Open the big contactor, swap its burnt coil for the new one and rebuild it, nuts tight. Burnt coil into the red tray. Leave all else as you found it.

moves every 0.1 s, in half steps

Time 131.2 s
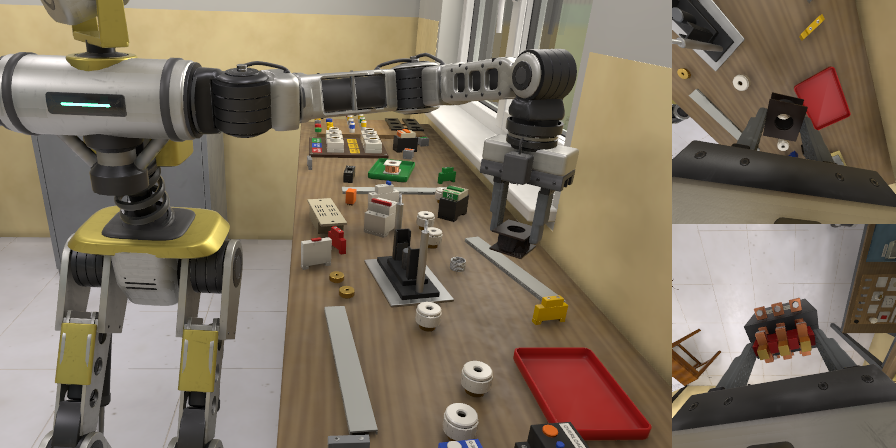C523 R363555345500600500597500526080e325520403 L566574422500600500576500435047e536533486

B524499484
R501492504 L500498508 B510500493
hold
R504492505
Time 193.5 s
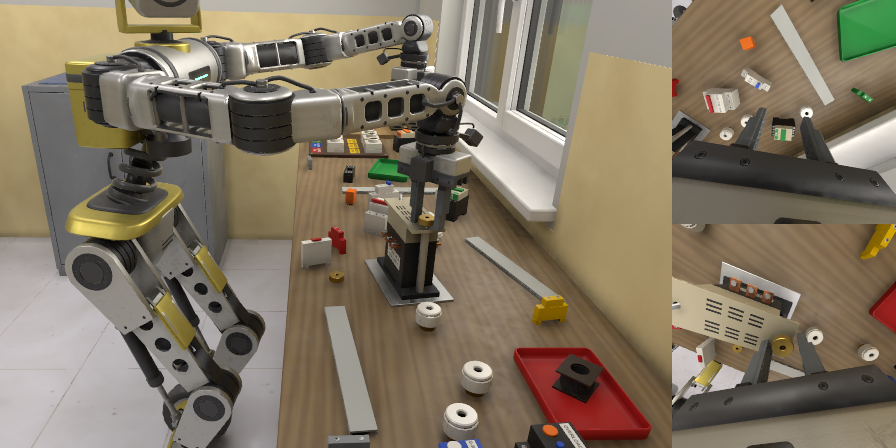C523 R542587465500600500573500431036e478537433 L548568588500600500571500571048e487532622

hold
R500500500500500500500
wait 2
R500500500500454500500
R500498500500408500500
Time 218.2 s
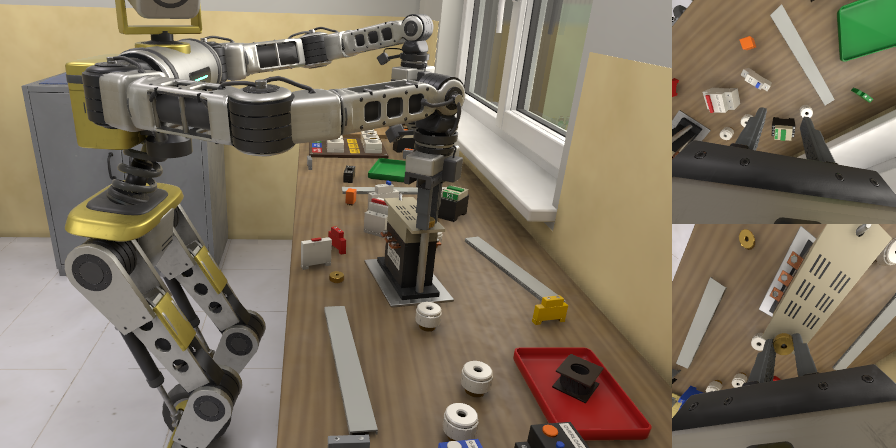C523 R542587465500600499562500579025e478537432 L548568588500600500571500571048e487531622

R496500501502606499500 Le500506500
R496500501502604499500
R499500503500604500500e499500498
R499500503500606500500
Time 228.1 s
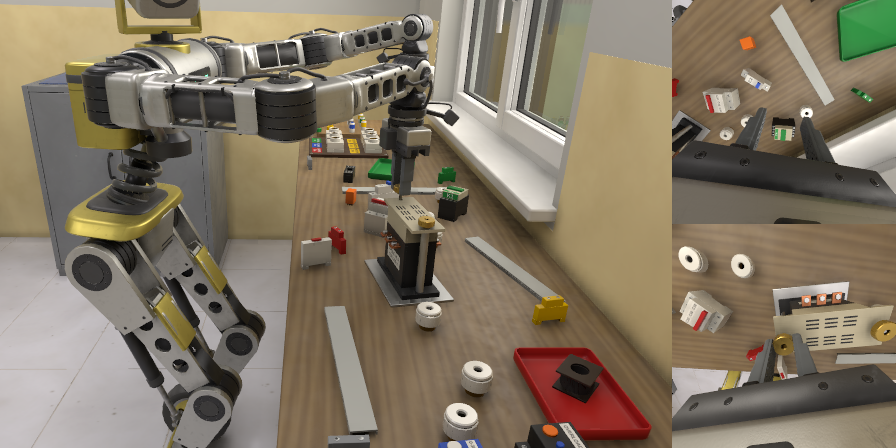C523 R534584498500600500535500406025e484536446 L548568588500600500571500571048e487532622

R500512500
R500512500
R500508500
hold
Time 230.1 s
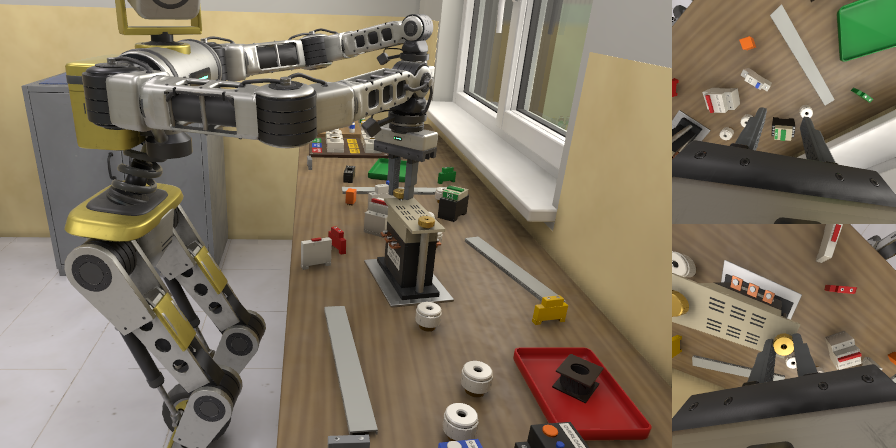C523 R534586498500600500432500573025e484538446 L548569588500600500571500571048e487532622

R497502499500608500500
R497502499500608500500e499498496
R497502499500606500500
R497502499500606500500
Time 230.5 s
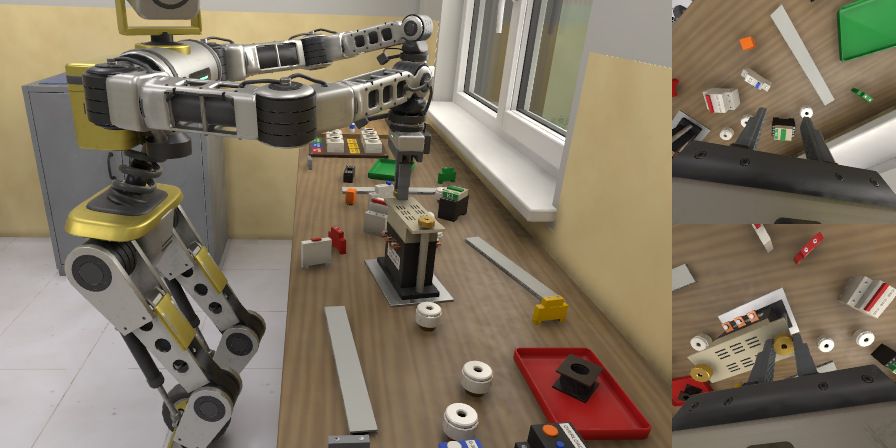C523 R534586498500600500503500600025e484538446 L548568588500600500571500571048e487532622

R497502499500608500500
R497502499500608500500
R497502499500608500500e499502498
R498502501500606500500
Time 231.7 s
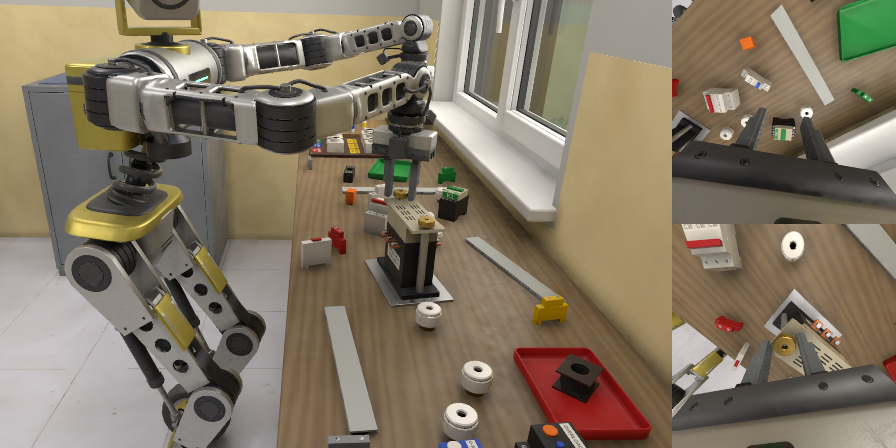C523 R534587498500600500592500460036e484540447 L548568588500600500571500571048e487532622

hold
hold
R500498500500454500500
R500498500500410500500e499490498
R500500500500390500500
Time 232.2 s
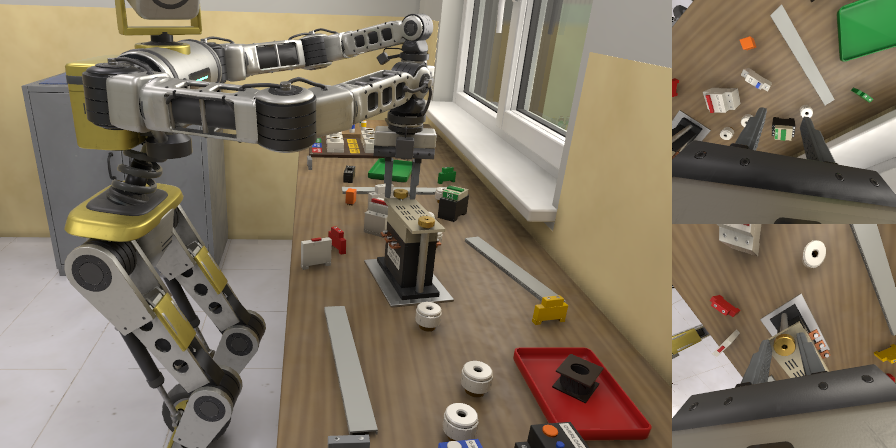C523 R534587498500600500600500500036e484539446 L548568588500600500571500571048e487532622

R500500500500388500500
R500502500500388500500
R500500500500388500500
R500500500500388500500e499494498
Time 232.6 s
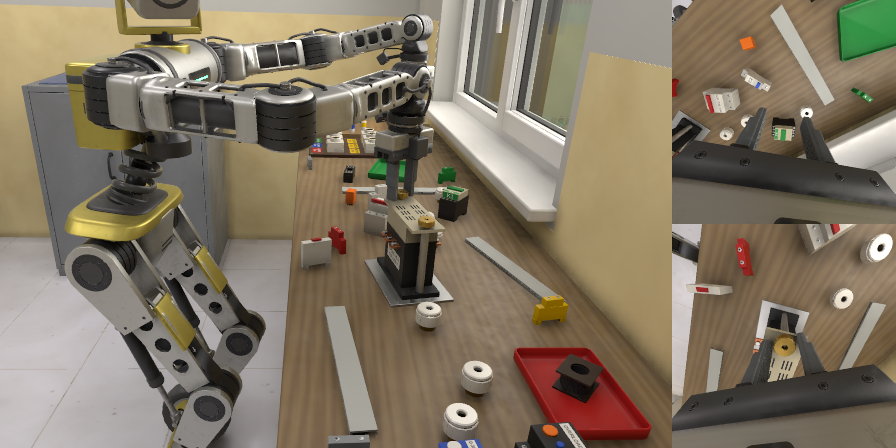C523 R534587498500600500568500573036e484539446 L548568588500600500571500571048e487532622

R500500500500388500500
R502498499500388500500
R500500500501388502500
R500500500500388500500
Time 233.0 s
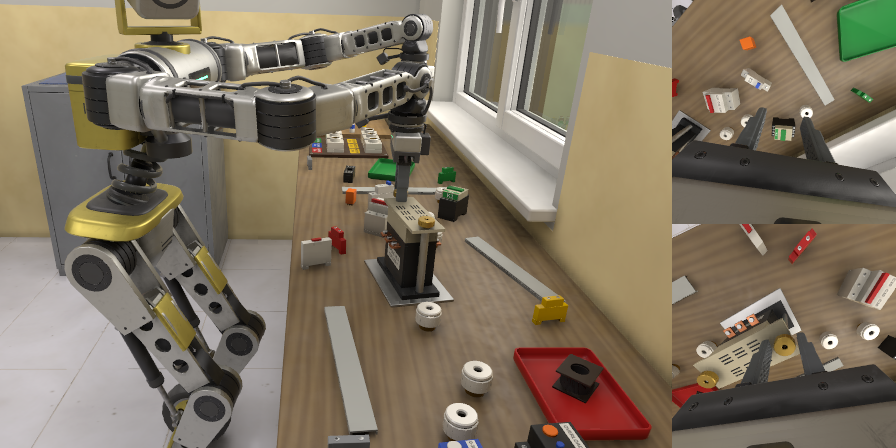C523 R534587498500600500493500600036e484539446 L548568588500600500571500571048e487532622

R501500502500388500500e500492500
R500500500500388500500
R500500500500388500500
R500500500500390500500
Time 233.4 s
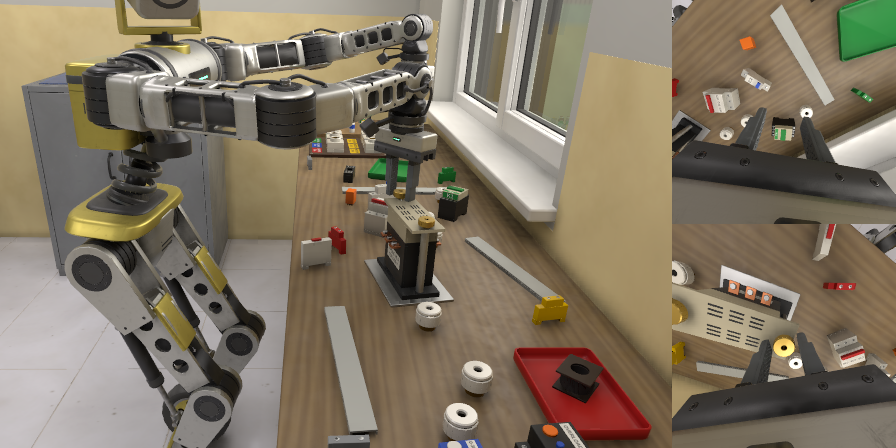C523 R534587498500600500423499563036e484538446 L548568588500600500571500571048e487532622

R500500500500390500500
R500500500500388500500e502492499
R500500500499388498500
R502498499499388498500
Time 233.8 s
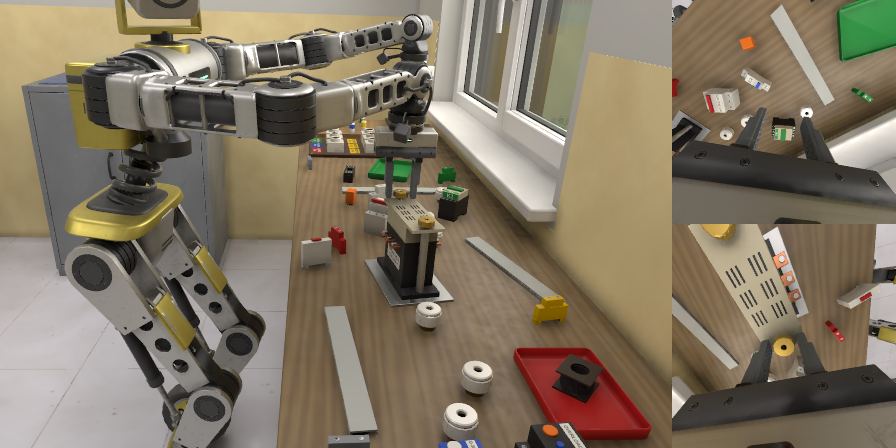C523 R534586498500600500401500487036e484537446 L548568588500600500571500571048e487532622

R500500500500388500500
R500500500500388500500
R500500500500388500500e502496499
R502500499500388500500
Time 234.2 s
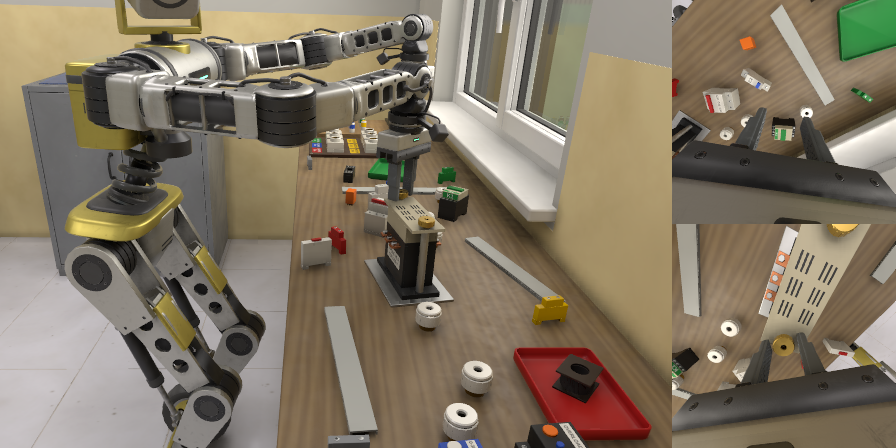C523 R534587498500600500441500419036e484538446 L548568588500600500571500571048e487532622

R502498499500388500500
R500500500500388500500
R500500500500388500500e499496498
R501500502500388500500
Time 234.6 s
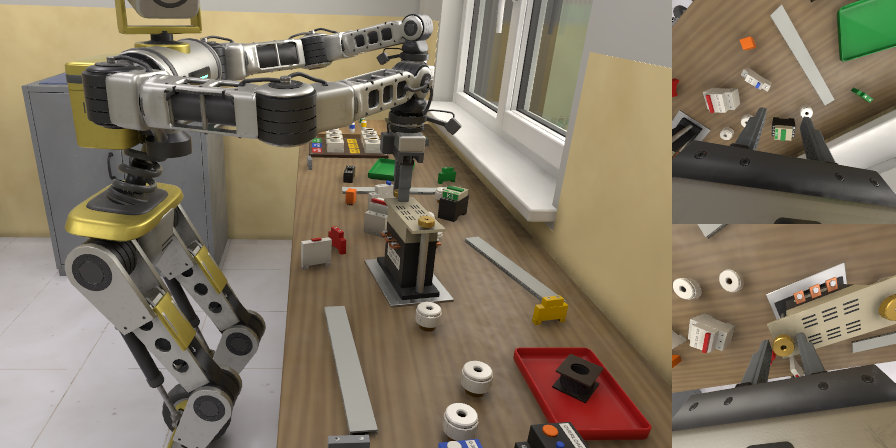C523 R534586498500600500519500402036e484537447 L548568588500600500571500571048e487532622

R500498500500396500500
R500500500500434500500
R500500500500474500500
hold
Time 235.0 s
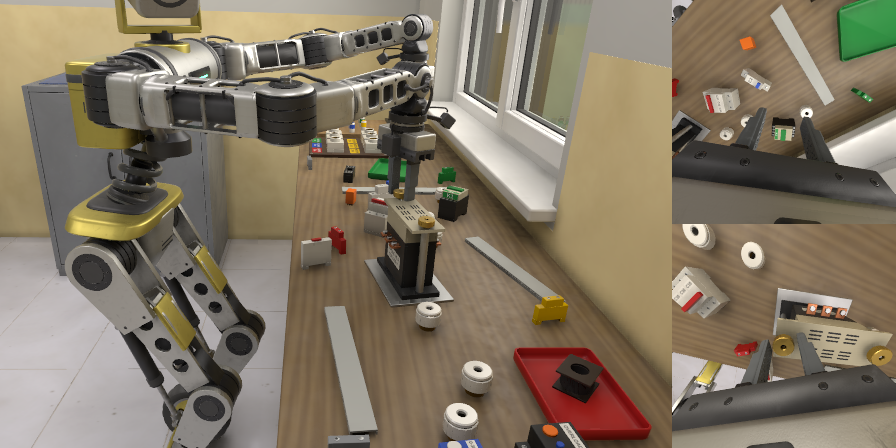C523 R534586498500600500556500417036e484537447 L548568588500600500571500571048e487532622

R500500500500500500464
hold
hold
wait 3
R500500500500546500500
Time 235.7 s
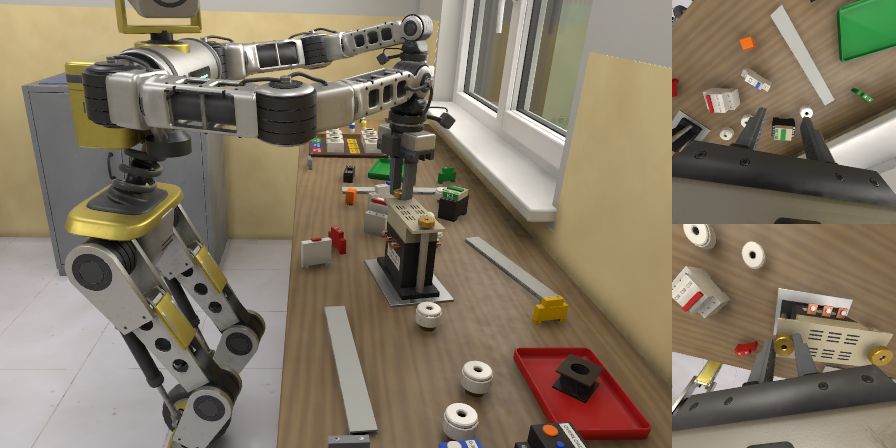C523 R534586498500600500556500417025e484537447 L548568588500600500571500571048e487532622

R500500500500592500500e499496496
R500500500499610498500
R500500500500612500500
R500500500500612500500
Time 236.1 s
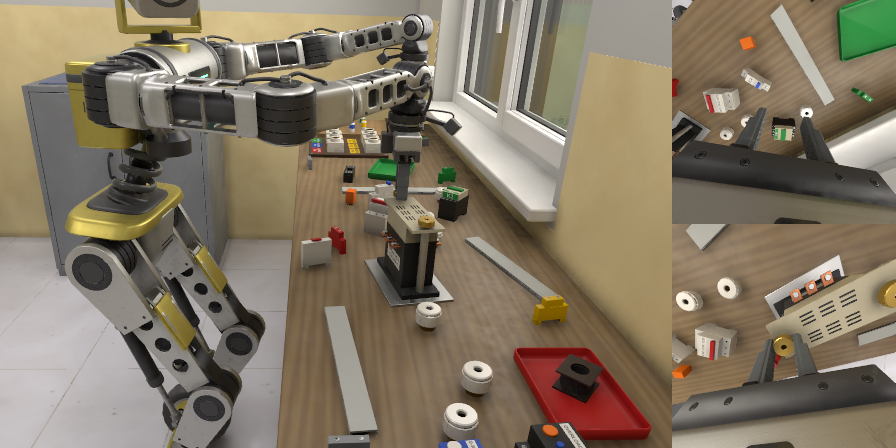C523 R534586498500600500487500401025e484537447 L548568588500600500571500571048e487532622

R500500500500612500500e502498499
R500500500500612500500
R500500500500612500500
R500500500500612500500e502500499
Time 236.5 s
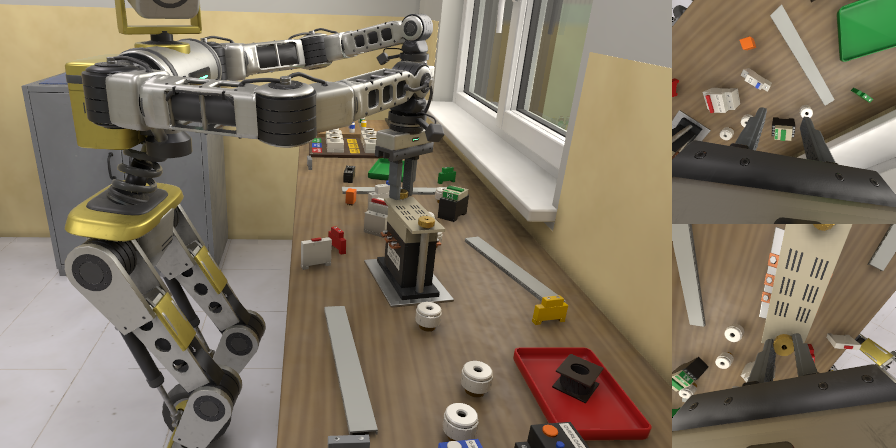C523 R534586498500600500419500442025e484538446 L548568588500600500571500571048e487532622

R500500500500612500500
R500500500500612500500
R501500502500612500500e503498501
R501500502500614500500
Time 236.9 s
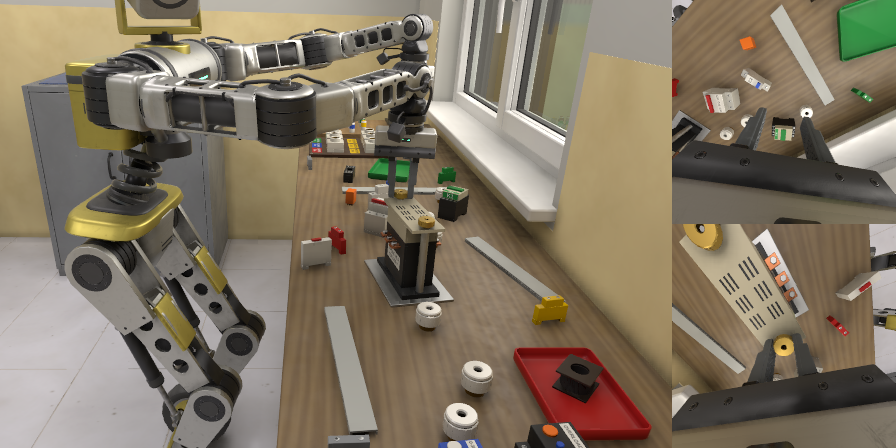C523 R534586498500600500402500519025e484538447 L548568588500600500571500571048e487532622

R503500501500614500500
R503502501500612500500
R503502501500612500500e500498500
R503502501500612500500
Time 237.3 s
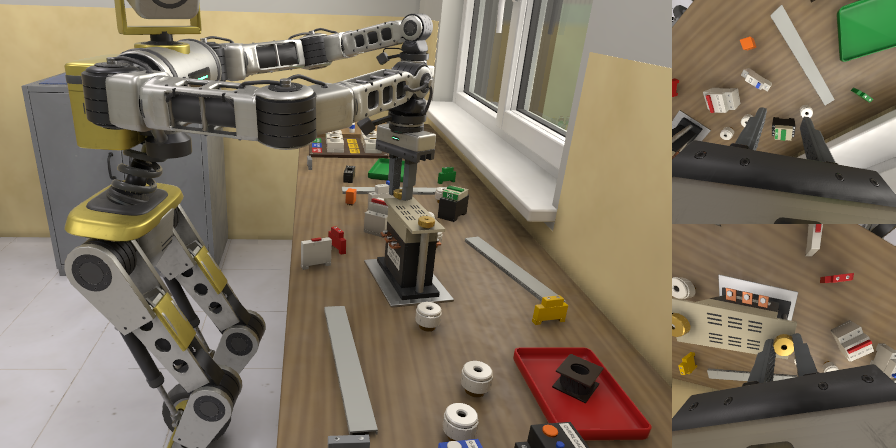C523 R534586498500600500447500585025e484538447 L547568588500600500571500571048e487532622

R502502499500612500500
R502502499500612500500
R502502499500612500500
R502502499500612500500e499496498
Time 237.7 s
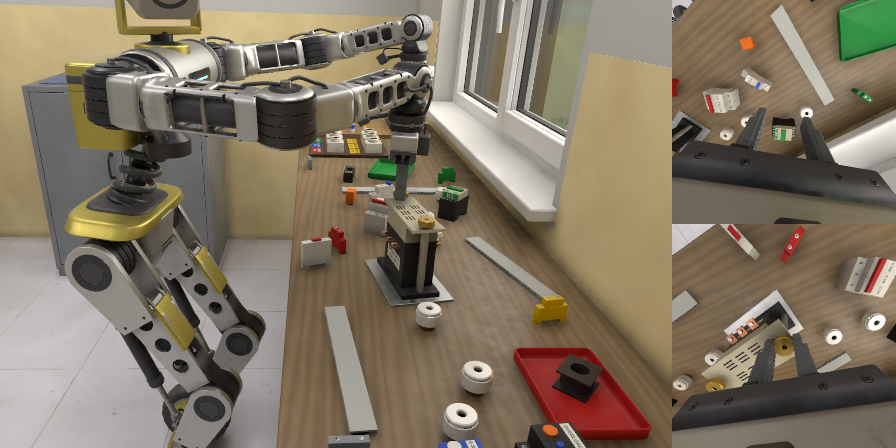C523 R534586498499600500526500597025e484539447 L547568588500600500571500571048e487532622

R502502499500614500500
R502502499500614500500
R502502499499612498500
R502502499499612498500
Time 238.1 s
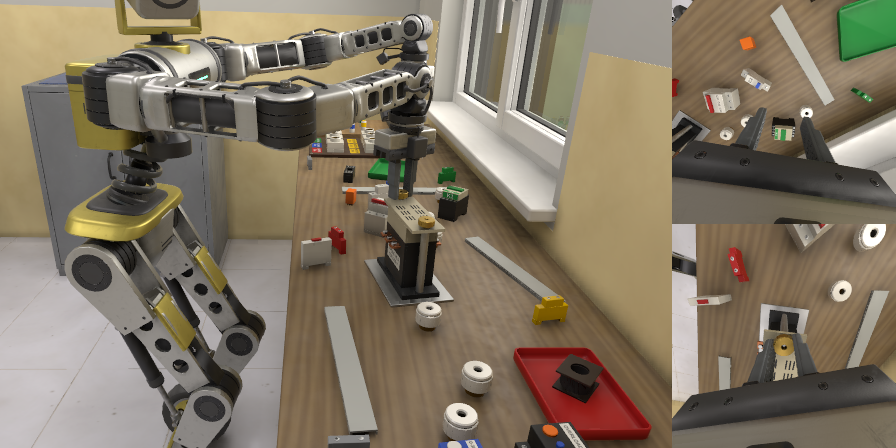C523 R534587498500600500588500547025e484539447 L547568588500600500571500571048e487532622

R502502499500608500500e500502500
R502502499500582500500
R502502499500554500500
R502502499500540500500
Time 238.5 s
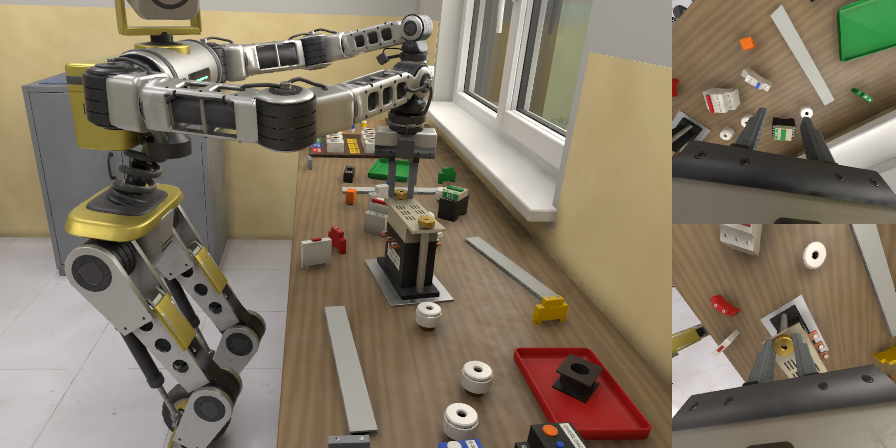C523 R534587498500600500599500488025e484539447 L547568588500600500571500571048e487532622

R502502499500538500500
R502502499500538500500
R502502499500534500511
R502502499500520500500
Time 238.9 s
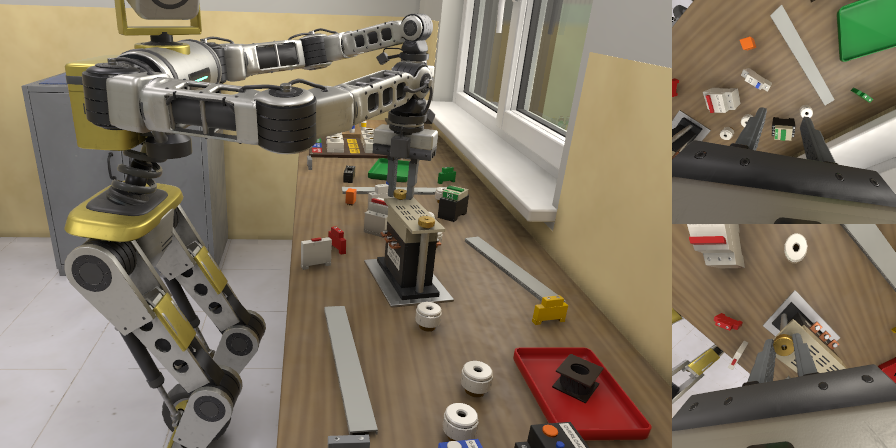C523 R534587498500600500592500462027e484540447 L547568588500600500571500571048e487532622

R500502500500508500500
R498500501
hold
hold
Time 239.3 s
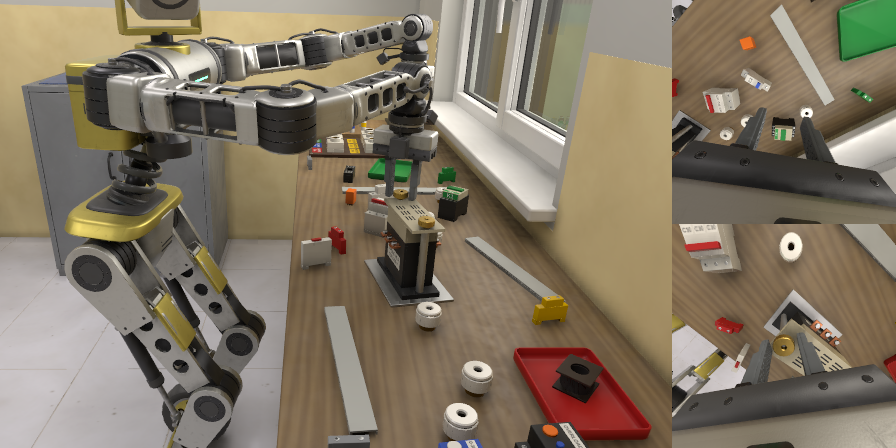C523 R534587498500600500591500458036e484540447 L548568588500600500571500571048e487532622

R500500500500454500500e499490498
R500500500500408500500
R500498500500390500500
R500500500500388500500
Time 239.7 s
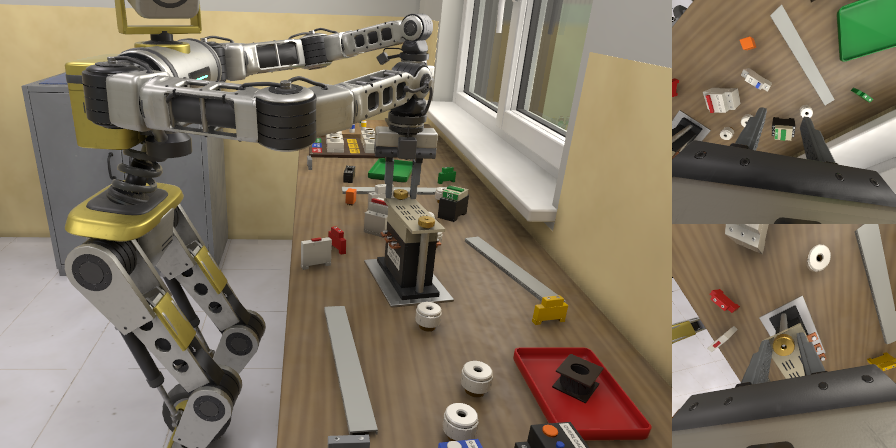C523 R534587498500600500600500509036e484539447 L548568588500600500571500571048e487532622

R500500500500388500500
R500500500500388500500e499492498
R500500500500388500500
R500498500500388500500
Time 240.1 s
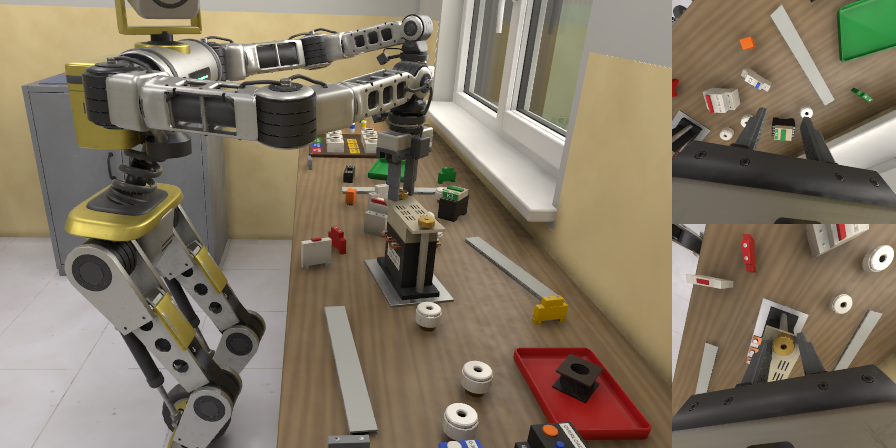C523 R534587498500600500561500579036e484538447 L548568588500600500571500571048e487532622

R500500500500388500500
R500500500500388500500
R500500500500388500500e499494498
R500500500500388500500
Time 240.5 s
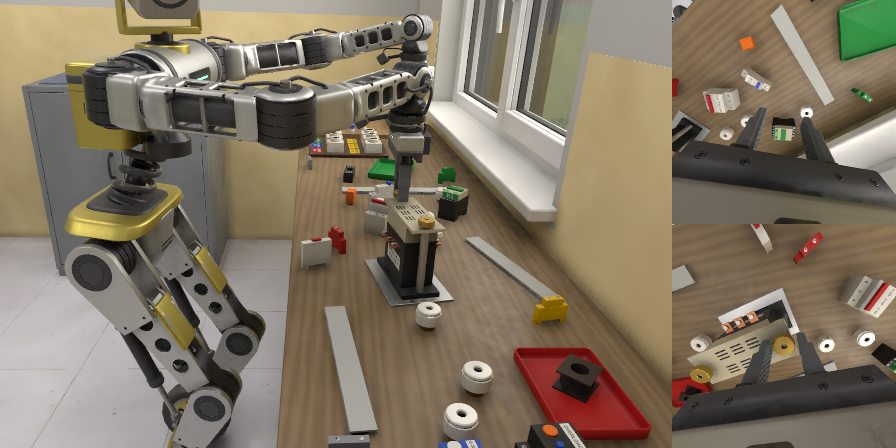C523 R534587498500600500484500599036e484538447 L548568588500600500571500571048e487532622

R499500498500388500500
R499500498500388500500
R500500500500388500500
R500500500500388500500e503492501
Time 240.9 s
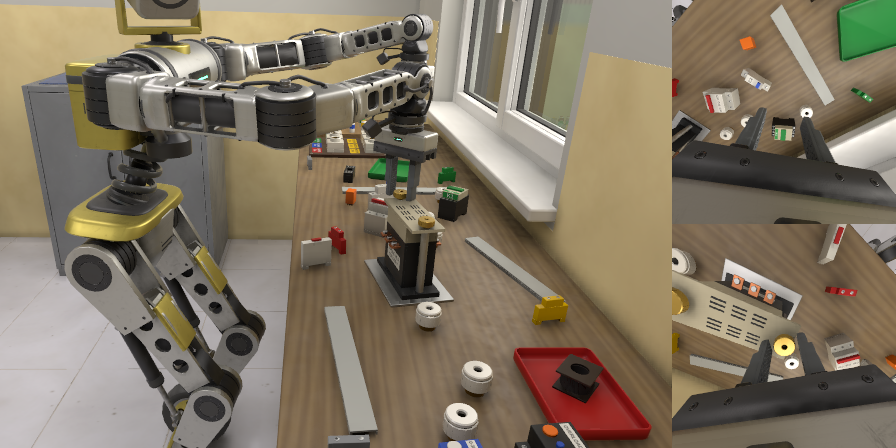C523 R534586498500600500417500556036e484538446 L548568588500600500571500571048e487532622

R500500500500388500500
R500498500499388498500
R500500500500388500500
R500500500500388500500
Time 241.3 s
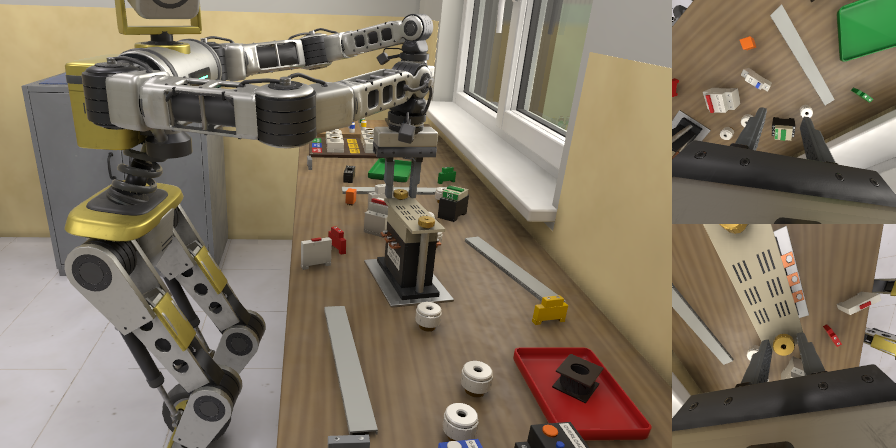C523 R534586498500600500403500478036e484538446 L548568588500600500571500571048e487532622

R500500500500388500500e502496499
R500500500499388498500
R500498500499388498500
R498500501500388500500
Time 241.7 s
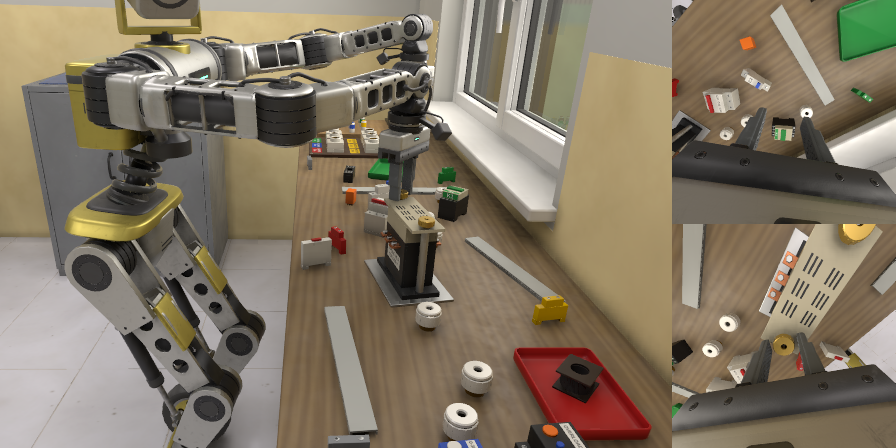C523 R534586498500600500450500414036e484538446 L548568588500600500571500571048e487532622

R500500500500388500500e499496498
R500500500500388500500
R500500500500388500500
R500500500500396500500
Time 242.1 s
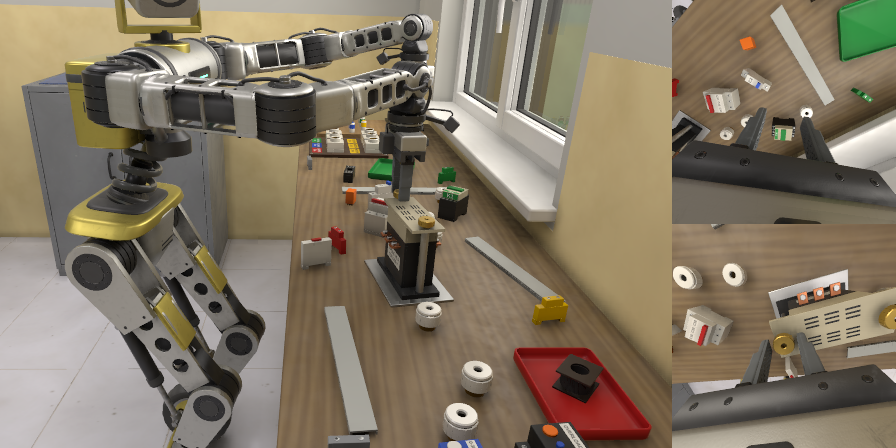C523 R534586498500600500529500404036e484537446 L547568588500600500571500571048e487532622

R500500500500434500500
R500500500500474500500
hold
R500500500500500500464
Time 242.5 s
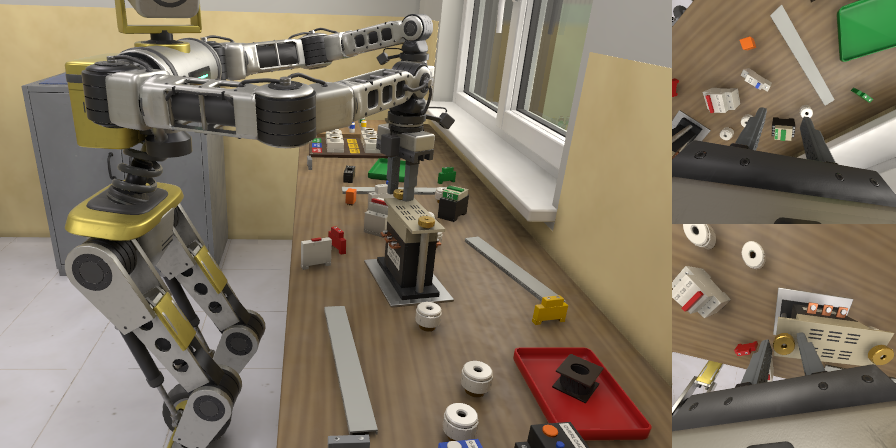C523 R534586498500600500556500417036e484538446 L548568588500600500571500571048e487532622

hold
hold
hold
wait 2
R500500500500546500500e499494498
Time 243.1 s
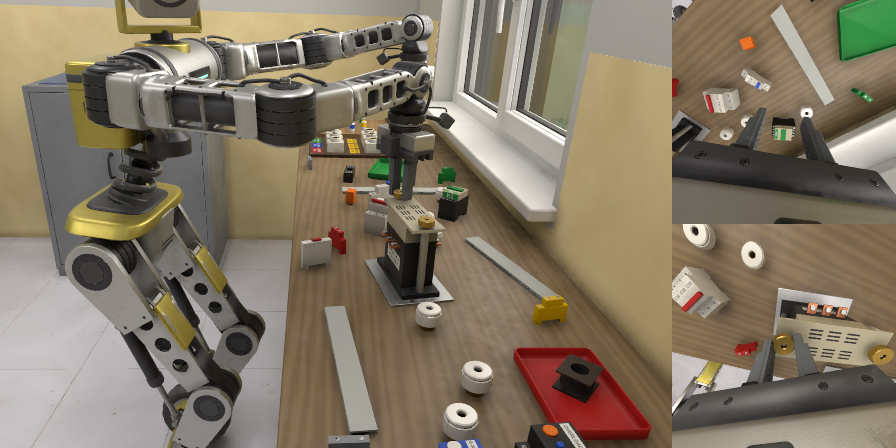C523 R534586498500600500556500417026e484538446 L548568588500600500571500571048e487532622

R500500500500592500500
R500500500500610500500
R500500500500610500500e503500501
R500500500500612500500
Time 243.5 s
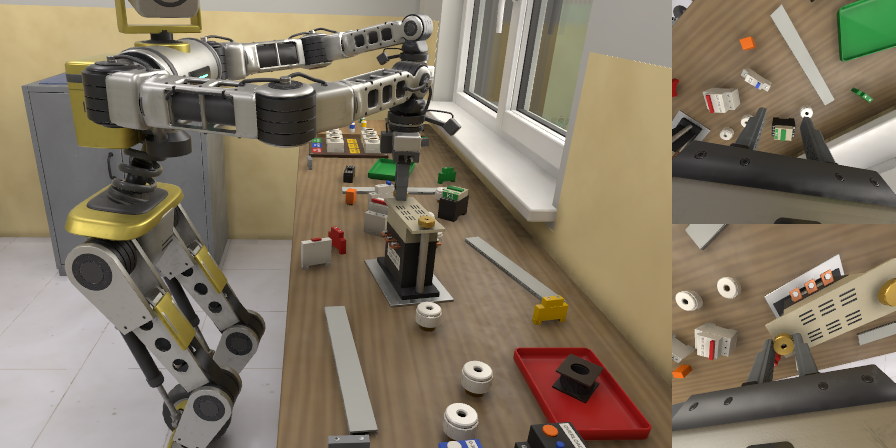C523 R534586498500600500487500401026e484537446 L548569588500600500571500571048e487532622

R499500498500612500500
R499500498500612500500e499500498
R499500498500612500500
R499500498500612500500
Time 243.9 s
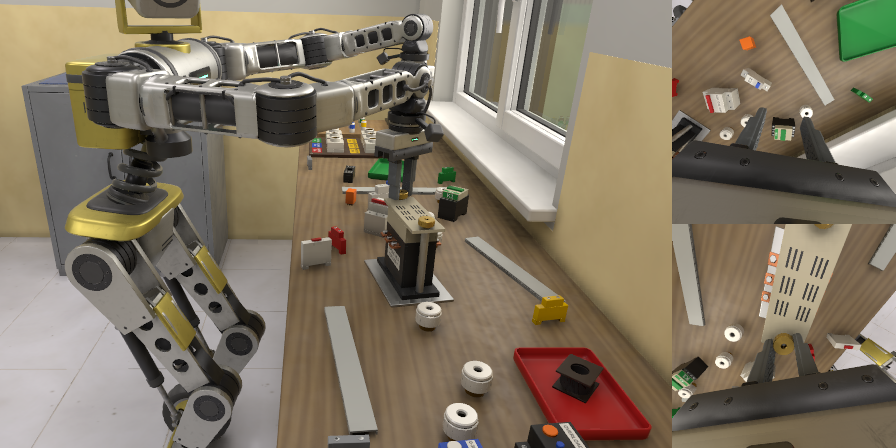C523 R534586498500600500419500442026e484537446 L548568588500600500571500571048e487532622

R499500498500612500500e499500498
R499500498500614500500
R499500498500614500500
R499500498500612500500e499500498
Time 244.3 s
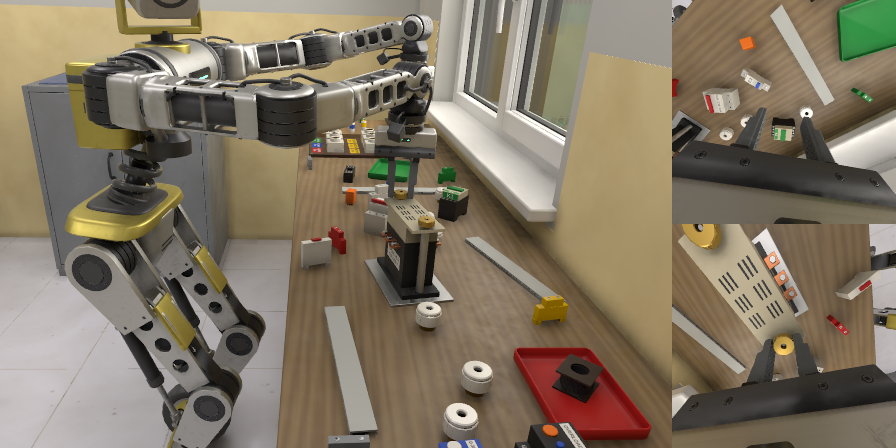C523 R534586498500600500402500520026e484538447 L548569588500600500571500571048e487532622

R497500499500612500500
R497500499500612500500
R497500499500612500500e499498496
R497500499500612500500
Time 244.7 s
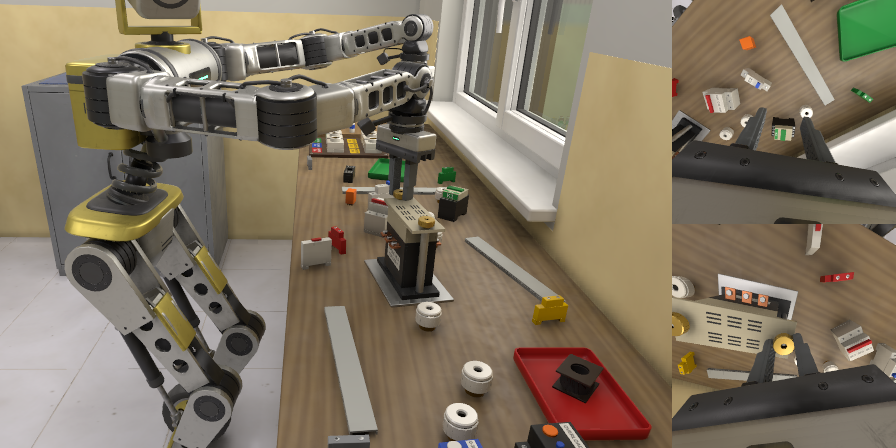C523 R534587498500600500447500585026e484538446 L548568588500600500571500571048e487532622

R497500499500612500500
R497500499501612502500
R497500499501612502500
R497500499500612500500e499496496
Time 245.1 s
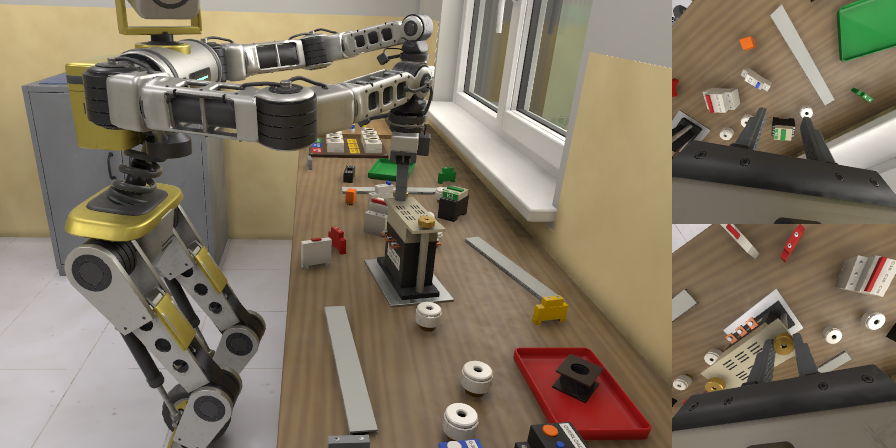C523 R534587498500600500526500597026e484539447 L548568588500600500571500571048e487532622

R497500499500612500500
R498500501500612500500
R498500501500612500500
R498500501500612500500
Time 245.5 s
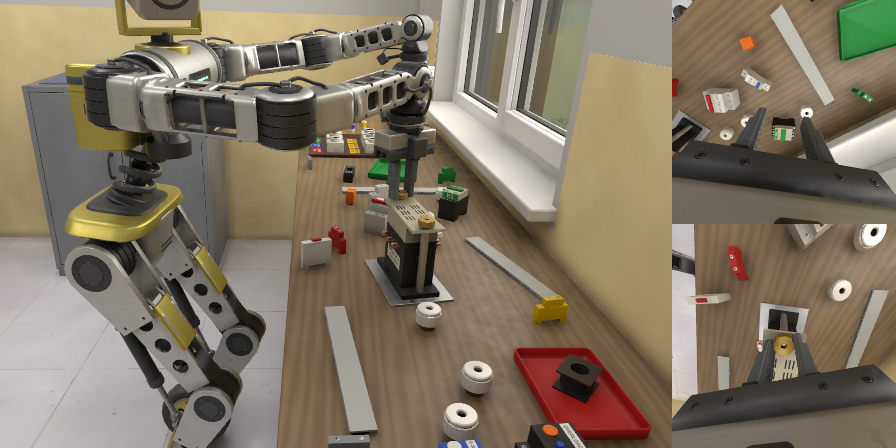C523 R534587498500600500588500547026e484539447 L548568588500600500571500571048e487532622

R498500501502612499500e499500496
R498500501502612499500
R498500501500604500510
R498500501500566500500
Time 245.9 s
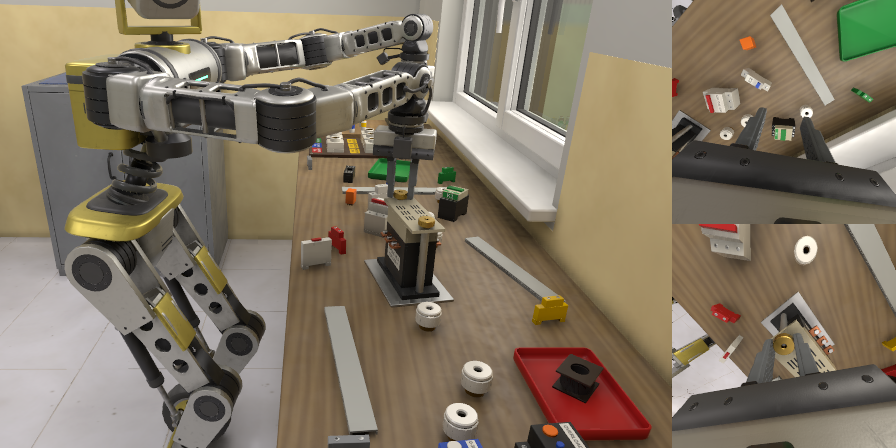C523 R534587498500600500595500470037e484539447 L548568588500600500571500571048e487532622

R500500500500526500500
hold
hold
hold
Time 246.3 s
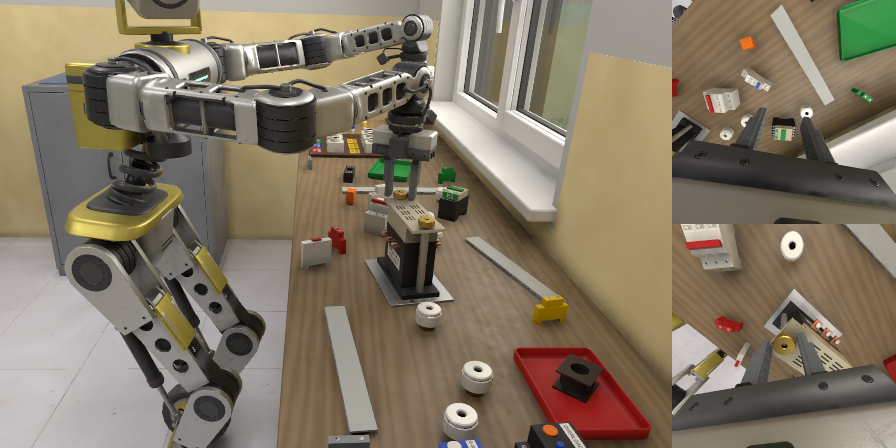C523 R534587498500600500591500459036e484540447 L548568588500600500571500571048e487532622

R500500500500454500500
R500500500500408500500e499492498
R500500500500390500500
R502500499500388500500
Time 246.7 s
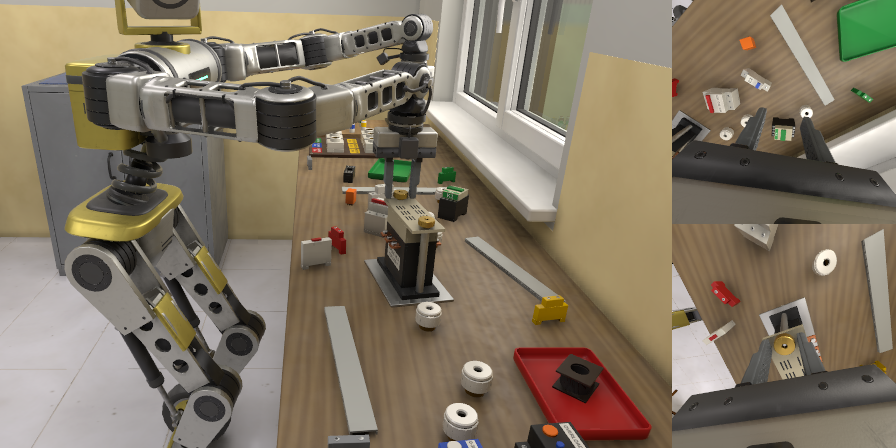C523 R534587498500600500598500520036e484539446 L548568588500600500571500571048e487532622

R500500500500388500500
R500500500500388500500e499494498
R500500500500388500500
R500500500500388500500
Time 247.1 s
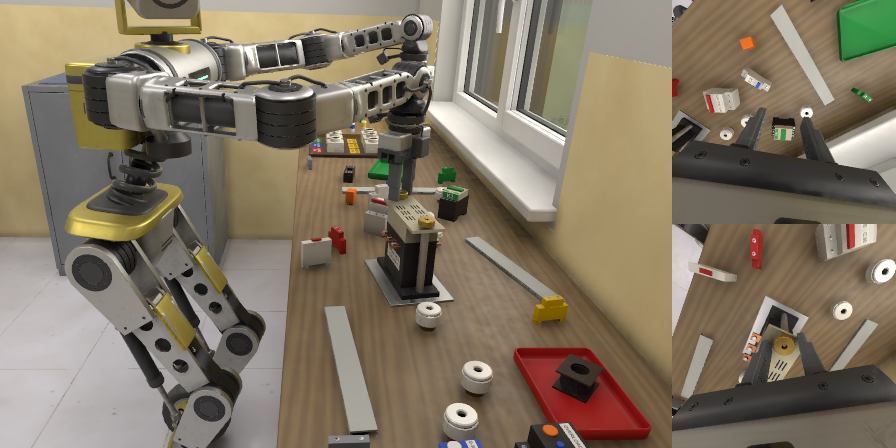C523 R534587498500600500552500585036e484538446 L548568588500600500571500571048e487532622

R500500500501388502500
R500500500501388502500
R500500500500388500500e499492498
R500500500500388500500
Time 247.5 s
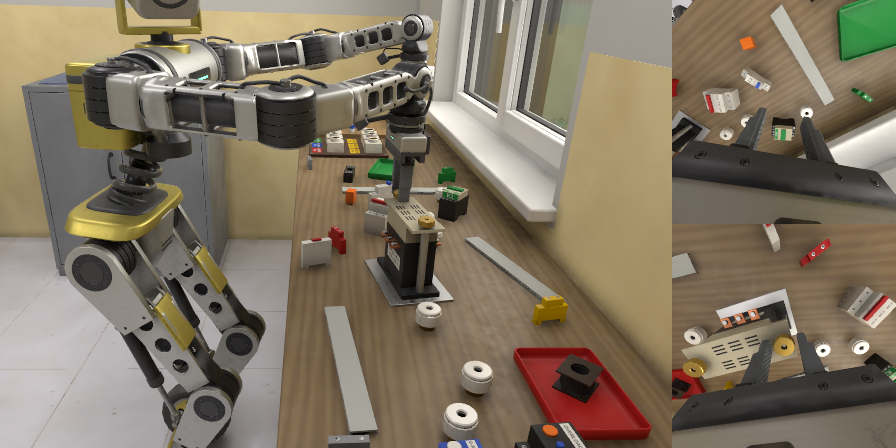C523 R534587498500600500473500596036e484538446 L548568588500600500571500571048e487532622

R502500499500388500500
R500500500500388500500
R500500500500388500500
R500500500500388500500e499494498
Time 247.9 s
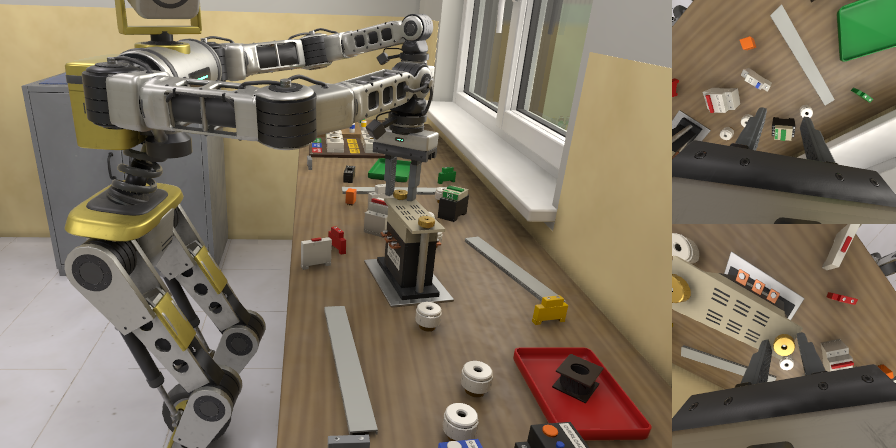C523 R534587498499600500412500547036e484538447 L548568588500600500571500571048e487532622

R501500502500388500500
R500500500500388500500
R500500500500388500500
R500500500500388500500e499496498
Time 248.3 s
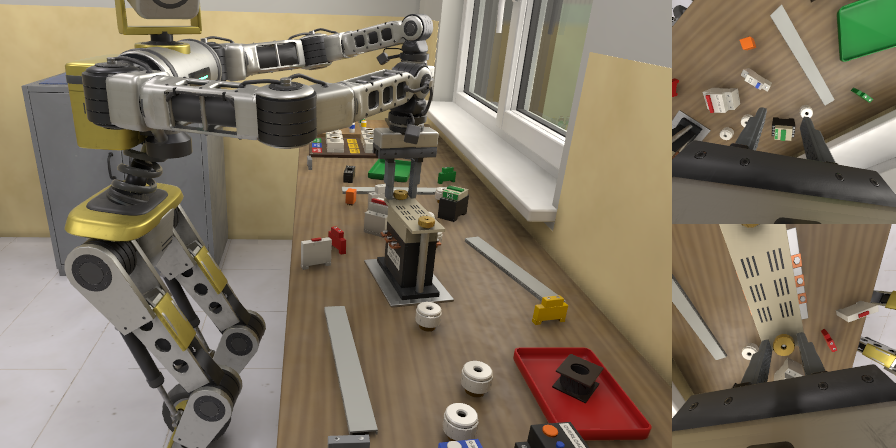C523 R534587498500600500405499467036e484538447 L548568588500600500571500571048e487532622

R500500500500388500500
R502500499500388500500
R502500499500388500500
R500500500500388500500e499496496
